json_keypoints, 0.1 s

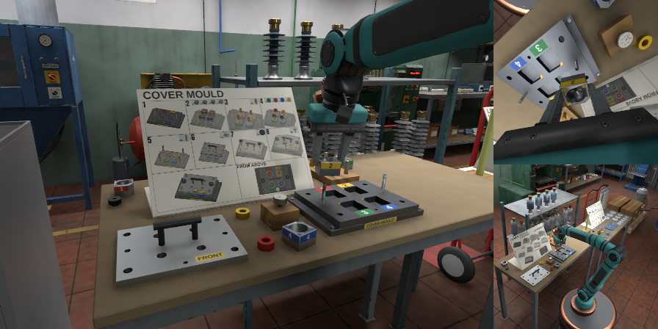R 449 -155 126, 18 -10 -98, 54 84 1, 46. Base. Camera 36 382 315, 76 -57 -30, -60 -80 1
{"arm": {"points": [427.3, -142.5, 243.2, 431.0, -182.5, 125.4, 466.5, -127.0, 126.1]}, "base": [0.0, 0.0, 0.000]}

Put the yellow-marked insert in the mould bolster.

{"arm": {"points": [412.5, -206.3, 226.2, 424.8, -241.3, 108.7, 445.8, -189.5, 108.8]}}
